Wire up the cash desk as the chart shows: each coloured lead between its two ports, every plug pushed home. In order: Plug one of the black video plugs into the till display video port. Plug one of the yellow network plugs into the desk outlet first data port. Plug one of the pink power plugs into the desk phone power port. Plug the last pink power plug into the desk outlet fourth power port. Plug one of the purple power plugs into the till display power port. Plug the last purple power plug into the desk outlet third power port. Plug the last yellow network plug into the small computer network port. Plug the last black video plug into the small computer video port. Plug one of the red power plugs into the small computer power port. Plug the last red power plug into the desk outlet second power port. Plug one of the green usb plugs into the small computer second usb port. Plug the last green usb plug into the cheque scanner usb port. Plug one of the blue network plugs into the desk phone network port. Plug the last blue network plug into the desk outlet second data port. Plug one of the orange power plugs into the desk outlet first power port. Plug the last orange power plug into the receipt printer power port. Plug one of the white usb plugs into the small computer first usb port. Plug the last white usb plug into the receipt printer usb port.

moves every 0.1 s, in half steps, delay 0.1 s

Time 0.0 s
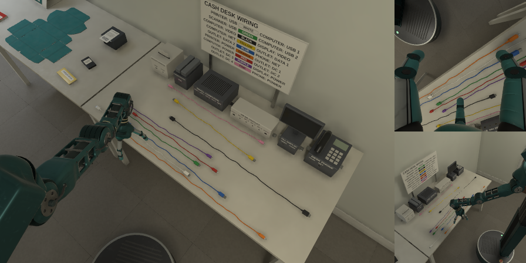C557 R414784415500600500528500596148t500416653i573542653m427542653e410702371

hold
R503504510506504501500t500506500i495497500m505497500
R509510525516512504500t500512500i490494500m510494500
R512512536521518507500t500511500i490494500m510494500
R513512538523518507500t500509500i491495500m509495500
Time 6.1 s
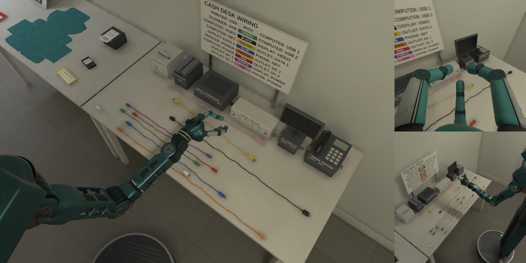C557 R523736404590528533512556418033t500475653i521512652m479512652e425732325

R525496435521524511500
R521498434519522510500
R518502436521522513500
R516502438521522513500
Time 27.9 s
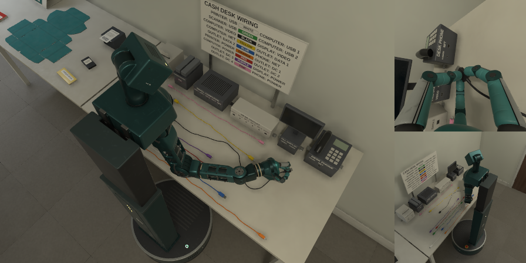C557 R599798382583553518448585487010t500495645i515509651m485509651e478785385

R478498558493462505500
R481502554495462505500
R485504553495464505500
R491508551495464507500
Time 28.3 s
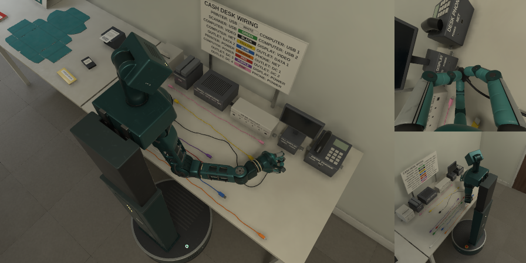C557 R594798397573557538453582467010t500495645i515509651m485509651e480785384

R498510550495464509500
R504516545496466514500
R513522540498468518500
R520528535498478514500
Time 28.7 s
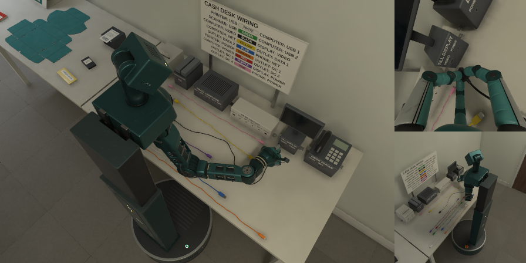C557 R592800407557563553458577453010t500495645i515509651m485509651e488783383

R524528531499490508500
R517522522
R509510511
hold
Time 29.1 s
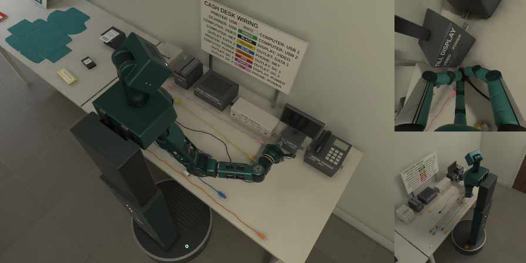C557 R596806414547567558458574448010t500495645i515509651m485509651e497779383

hold
hold
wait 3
R500500500
hold
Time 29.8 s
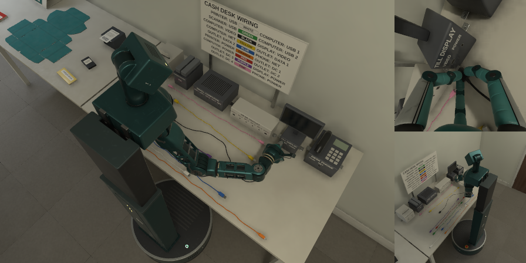C557 R597806414547567557458574448010t500495645i515509651m485509651e497779383

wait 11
R505500505500498502500
R511498509499498504500
R515498510497498506500
R513498510497498506500
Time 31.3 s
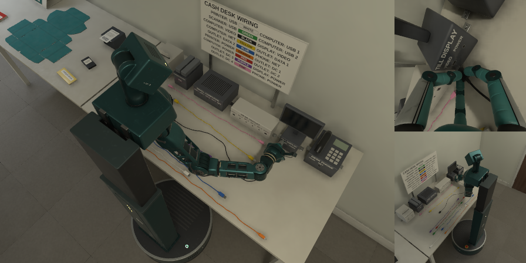C557 R598806415545568558457573447010t500495645i515509651m485509651e499778383

R509498509
R507498507
R505500505
R503500506
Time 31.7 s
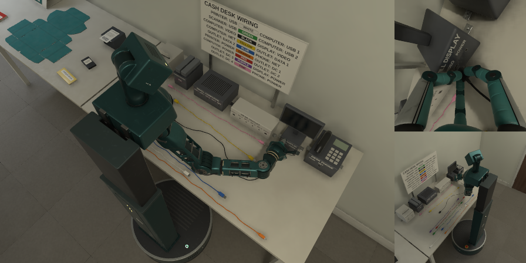C557 R600806417543570557456572446010t500495645i515509651m485509651e502777383

R503500506
R503500504
R505500505
R505500505
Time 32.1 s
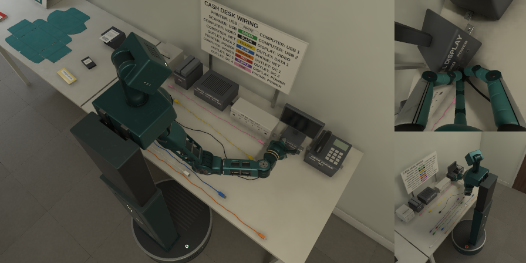C557 R600806418543570557456572446010t500495645i515509651m485509651e502777384

R505500505
R503500504
hold
hold
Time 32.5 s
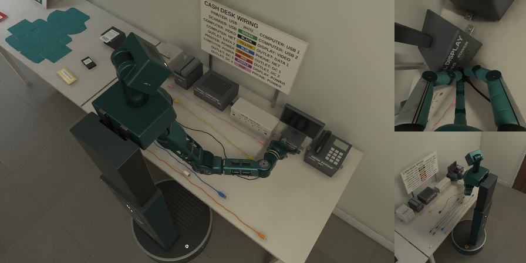C557 R601806418543570557456572446010t500495645i515509651m485509651e503776384

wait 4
R505502507
R507502511
R508502515
R510502515
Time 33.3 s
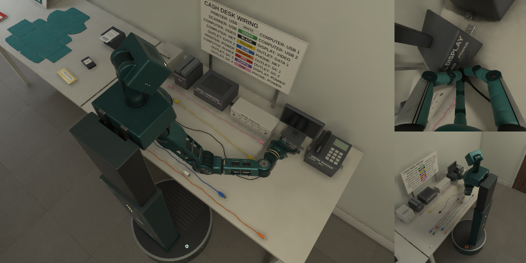C557 R601806419543570557455572446010t500495645i515509650m485509651e503776384

R512502518
R514502518
R510502515
R505502511
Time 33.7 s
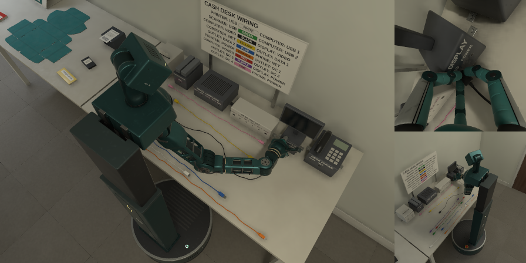C557 R603806421543570557456572446010t500495645i515509650m485509651e504776385

hold
Rt500498501
hold
hold
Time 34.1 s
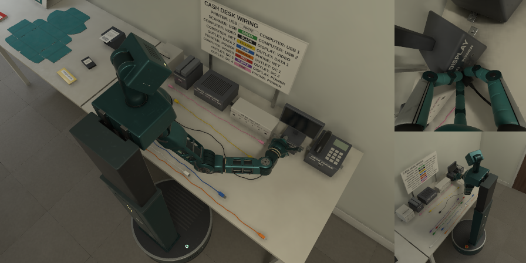C557 R603806421543570557456572446009t500496644i515509650m485509651e505775385

hold
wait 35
R501500504
R498500502
R493500495
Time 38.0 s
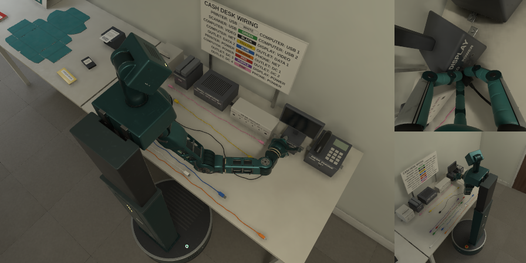C557 R603806421543570557456572446010t500496645i515509650m485509651e504775385

R487500488
R482500482
R480500479
R484500480
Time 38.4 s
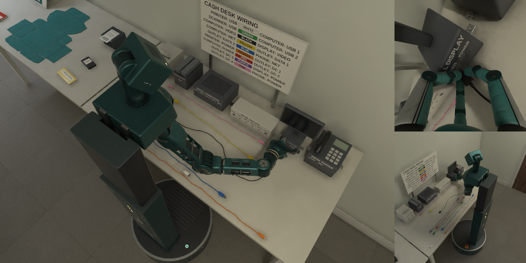C557 R600806419543570557456572446010t500494645i515509650m484509651e502777384

R486500482
R486500482
R484504480
R479520475502500496500
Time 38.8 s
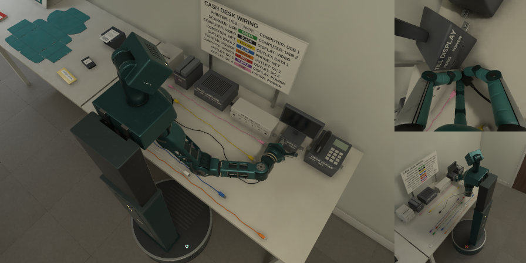C557 R598806415543570557456572446010t500494645i515509650m484509651e500778383

R477536473505500493500
R484536480503500494500
R495528493
R500520500
